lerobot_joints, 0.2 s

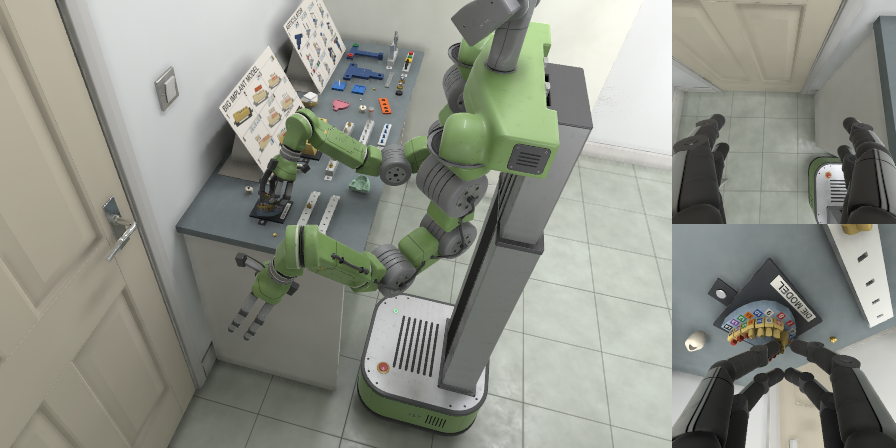R joints -15 6 38 79 157 121 22, 577 22 61, 30 41 -86, -76 65 4, 10, tips 18 -12 146, 18 15 147, -18 7 146, -18 -8 146. L joints 47 -11 73 77 127 165 162, 443 460 180, 46 0 -89, 0 -100 0, 126, tips 18 74 147, 18 -74 147, -18 -74 147, -18 74 147. Torso joints 620. Base. Camera 134 1037 1085, 16 -68 -71, -97 -26 3
{"right_j1.pos": -15.5, "right_j2.pos": 6.3, "right_j3.pos": 37.9, "right_j4.pos": 78.9, "right_j5.pos": 156.7, "right_j6.pos": 121.3, "right_j7.pos": 21.7, "right_grip.pos": 8, "right_thumb_x.pos": 17.7, "right_thumb_y.pos": -11.5, "right_thumb_z.pos": 146.1, "right_index_x.pos": 18.4, "right_index_y.pos": 14.9, "right_index_z.pos": 146.8, "right_middle_x.pos": -18.4, "right_middle_y.pos": 7.2, "right_middle_z.pos": 146.2, "right_ring_x.pos": -18.4, "right_ring_y.pos": -7.9, "right_ring_z.pos": 145.9, "left_j1.pos": 46.9, "left_j2.pos": -10.9, "left_j3.pos": 73.4, "left_j4.pos": 77.3, "left_j5.pos": 127.4, "left_j6.pos": 164.9, "left_j7.pos": 162.4, "left_grip.pos": 100, "left_thumb_x.pos": 18.4, "left_thumb_y.pos": 74.0, "left_thumb_z.pos": 146.6, "left_index_x.pos": 18.4, "left_index_y.pos": -74.1, "left_index_z.pos": 146.5, "left_middle_x.pos": -18.4, "left_middle_y.pos": -74.1, "left_middle_z.pos": 146.5, "left_ring_x.pos": -18.4, "left_ring_y.pos": 74.1, "left_ring_z.pos": 146.5, "t1.pos": 619.7, "forward.pos": 0.0, "left.pos": 0.0, "turn_left.pos": 0.0}

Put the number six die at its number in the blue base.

{"right_j1.pos": -15.3, "right_j2.pos": 6.4, "right_j3.pos": 37.8, "right_j4.pos": 78.8, "right_j5.pos": 156.8, "right_j6.pos": 121.3, "right_j7.pos": 21.6, "right_grip.pos": 13, "right_thumb_x.pos": 17.7, "right_thumb_y.pos": -15.2, "right_thumb_z.pos": 146.1, "right_index_x.pos": 18.4, "right_index_y.pos": 16.9, "right_index_z.pos": 146.8, "right_middle_x.pos": -18.4, "right_middle_y.pos": 15.2, "right_middle_z.pos": 146.2, "right_ring_x.pos": -18.4, "right_ring_y.pos": -14.9, "right_ring_z.pos": 145.9, "left_j1.pos": 46.8, "left_j2.pos": -10.9, "left_j3.pos": 73.3, "left_j4.pos": 77.4, "left_j5.pos": 127.4, "left_j6.pos": 164.9, "left_j7.pos": 162.5, "left_grip.pos": 100, "left_thumb_x.pos": 18.4, "left_thumb_y.pos": 74.0, "left_thumb_z.pos": 146.6, "left_index_x.pos": 18.4, "left_index_y.pos": -74.1, "left_index_z.pos": 146.5, "left_middle_x.pos": -18.4, "left_middle_y.pos": -74.1, "left_middle_z.pos": 146.5, "left_ring_x.pos": -18.4, "left_ring_y.pos": 74.1, "left_ring_z.pos": 146.5, "t1.pos": 619.8, "forward.pos": 0.1, "left.pos": 0.1, "turn_left.pos": 0.0}
